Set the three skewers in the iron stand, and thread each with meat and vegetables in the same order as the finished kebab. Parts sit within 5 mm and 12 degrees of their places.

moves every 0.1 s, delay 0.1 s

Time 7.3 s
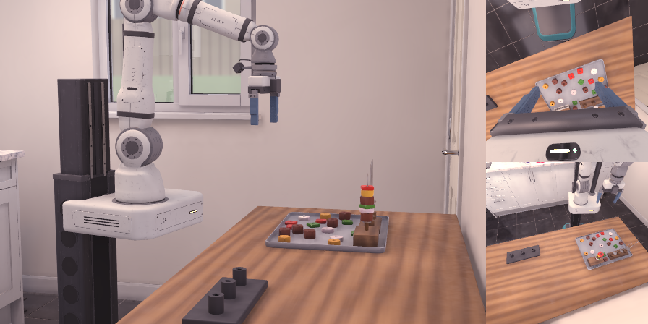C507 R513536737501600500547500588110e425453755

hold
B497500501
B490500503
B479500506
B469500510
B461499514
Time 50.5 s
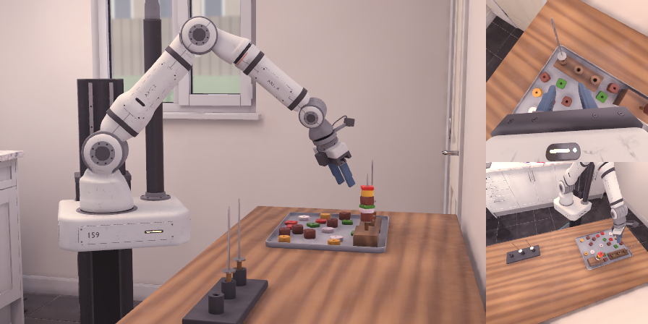C507 R576580743544587521543500410044e472479725

R530513518
R521509510
R512505505
R505502502
hold
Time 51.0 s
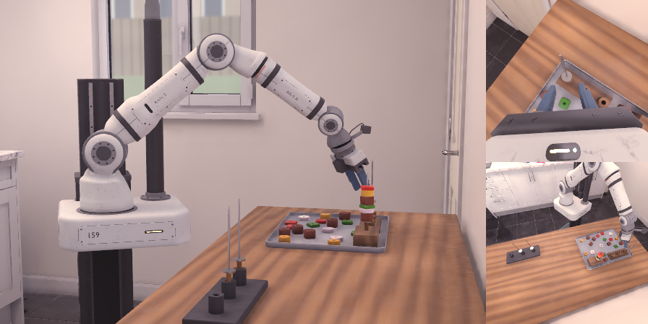C507 R586584749545587522544500410044e480487727

hold
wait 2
R505503502500500500478
R511506505
R517509508
R518510508
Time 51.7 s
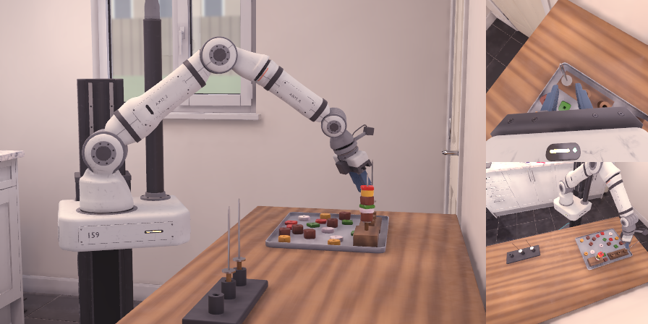C507 R590586751545587522544500410023e483491728

R513511506
R507511504
R503507502
hold
hold
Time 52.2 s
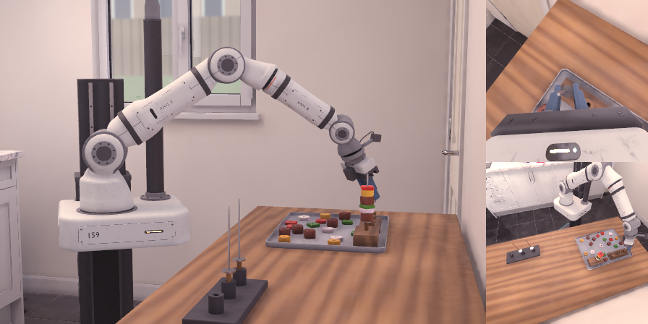C507 R594590753545587522544500410022e487496730

R500499500500500500478
hold
R500500500
hold
hold
hold
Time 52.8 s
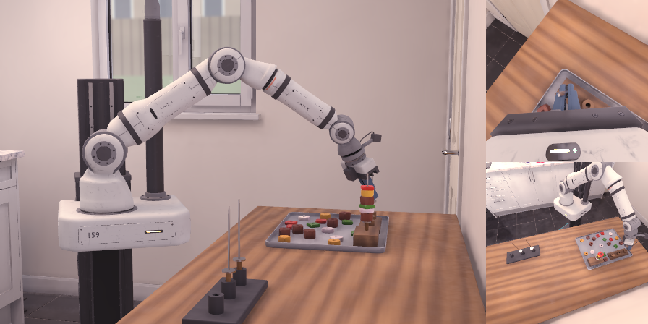C507 R594590753545587522544500410003e487496730

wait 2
R500492500
R500483500
R500474499
R498470497
R491467489500501500500
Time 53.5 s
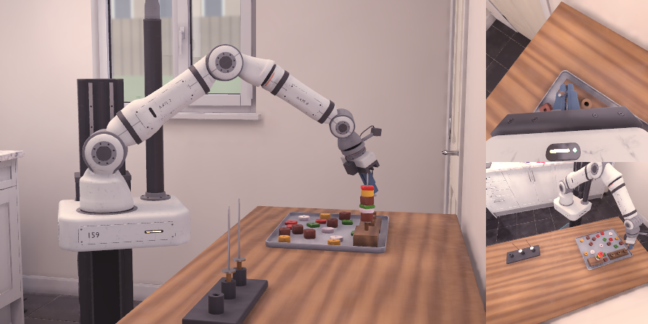C507 R594583753545587522544500410002e484492729

R482468479500503500500
R472476467500504500500
R465488459500504501500
R461495456500504501500
R461497455500505500500
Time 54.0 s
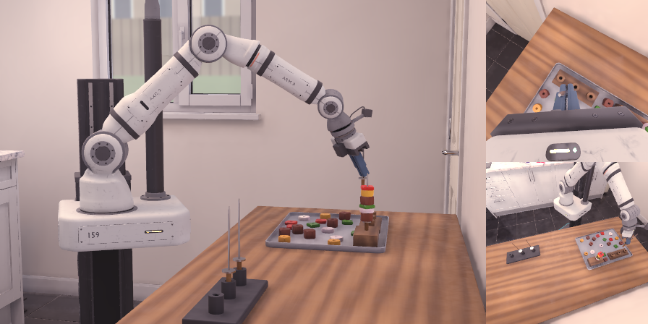C507 R581572738546587519539500408002e470478722

R461496455500505500500
R461497455500505501500
R462497455499505501500
R462497456499504501500
R462496456500504500500
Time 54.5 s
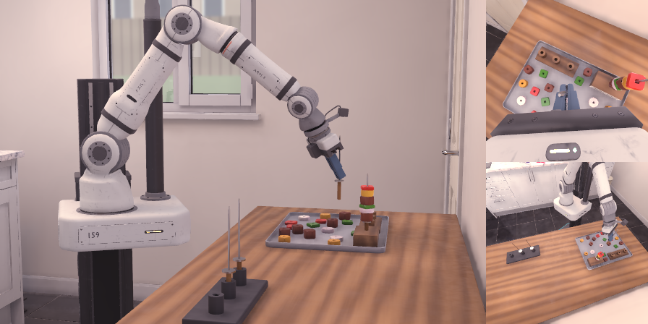C507 R561570715548587515530500405002e456467713

R461496455500505500500
R461497455500505501500
R461497456500505501500
R462497456500505501500
R462496455500505500500
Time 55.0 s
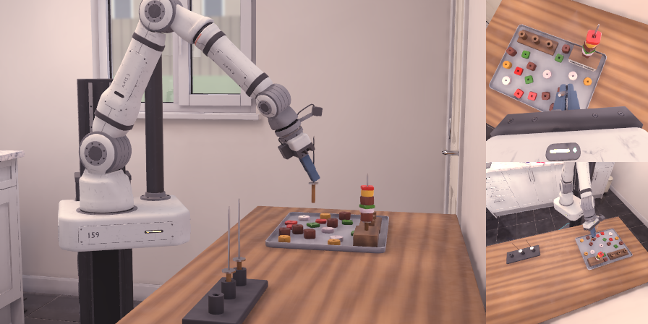C507 R541568692549587512522501403002e442461707

R462497455499505500500
R462498454499505500500
R463498454500505501500
R465498453500505501500
R466499452500504501500
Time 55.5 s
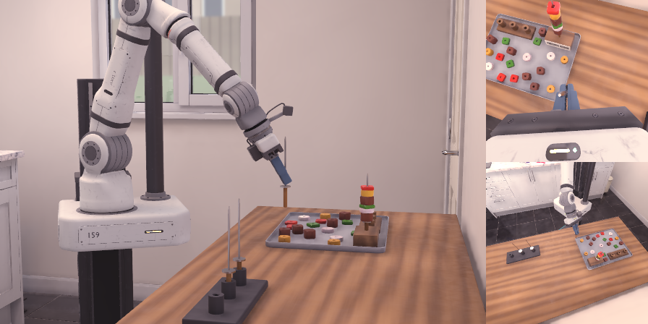C507 R522567668550587507514500401002e431458702

R466499451500505500500
R467499450500505500500
R468500450499505500500
R470501449499505501500
R472502449500505501500
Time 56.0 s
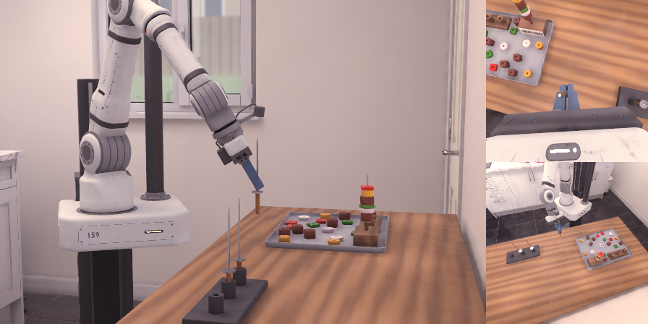C507 R505567643550587503506500400002e427459694

R473502447500505500500
R474503447500505500500
R476503446499506500500
R477503446499506500500
R479504445500505500500
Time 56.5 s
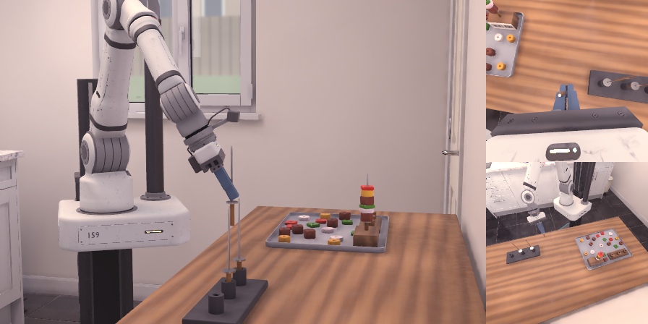C507 R492568616550587498496500400002e426464680

R481505444500505500500
R483506444499505500500
R485507444499505500500
R487507443499506500500
R490508442500506500500
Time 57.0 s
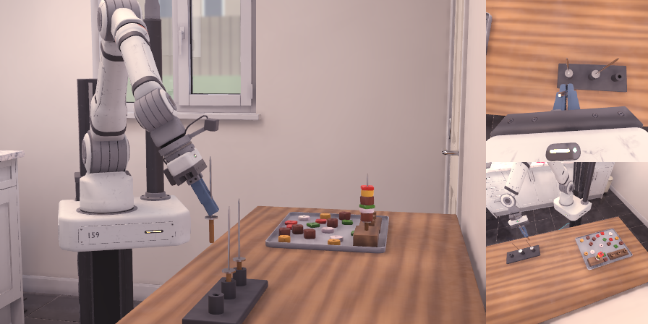C507 R483571587550587494488500401002e426474662

R492509442500505500500
R494510443499505500500
R496509448499505500500
R498508456499504500500
R500506467499503500500
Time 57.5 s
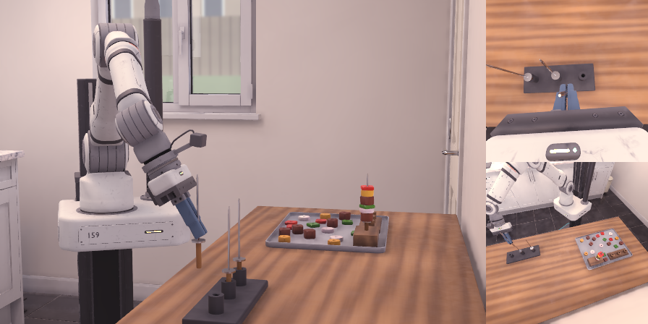C507 R480575558549587490479500402002e426491645

R500504478500502500500
R501501489
hold
hold
hold
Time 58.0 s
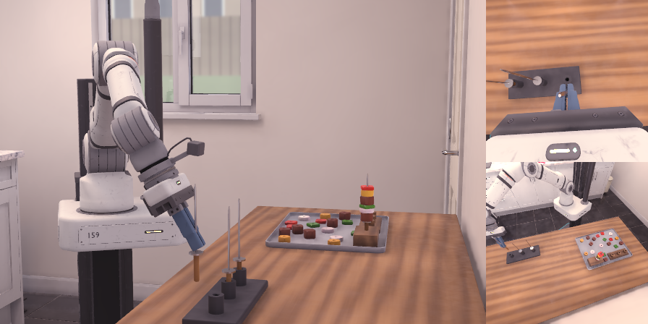C507 R480577550548587489477500403002e427496641

hold
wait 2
R505500499
R511500498
R517501496
R519501495
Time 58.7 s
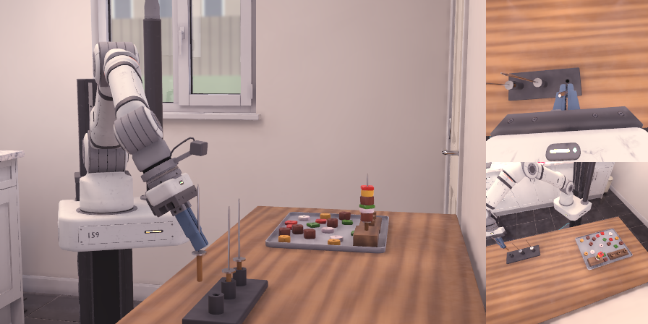C507 R483577550548587489477500403002e429498640

R516506496
R511511498
R505512500
R501512500
R499513500
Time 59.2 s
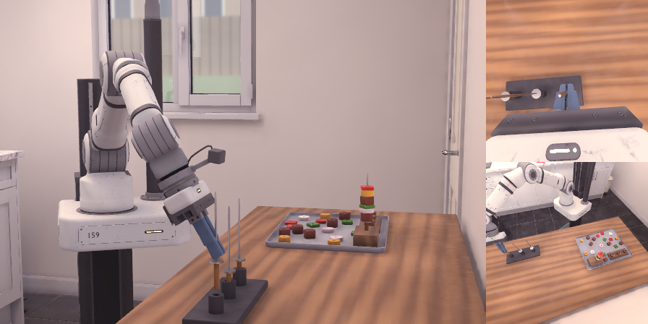C507 R489581548548587489477500403002e432502638

R499514500
R500516500
R500517500
R500515501
R500510501
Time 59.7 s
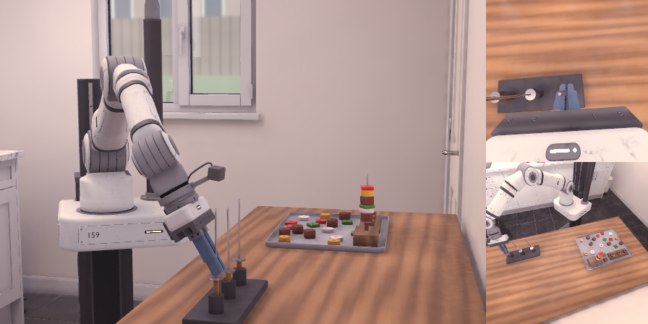C507 R489589548548587489477500403003e432505636

R500504500
R500503500
hold
hold
hold
